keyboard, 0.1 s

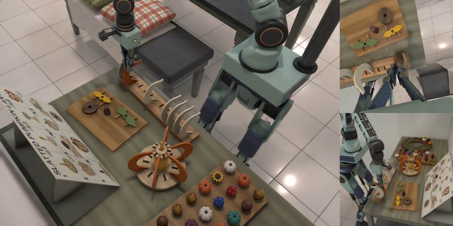R -113 811 851, 0 100 0, -66 0 76, 4. Base. Camera 939, 4 79 61, 100 -6 0

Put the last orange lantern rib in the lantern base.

> r13 s1 x4
